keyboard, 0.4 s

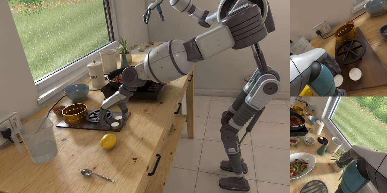R 55 247 1961, 0 100 0, -96 1 -29, 119, tips 21 -14 152, 30 130 154, 6 130 155. L -192 550 906, 1 100 0, 100 -1 3, 50, tips 21 -23 153, 30 -93 155, 6 -94 154. Base. Camera 1461, -4 43 90, 100 10 0

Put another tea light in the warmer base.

L> x8 thumb 0 -6 0 index 0 5 0 middle 0 4 0
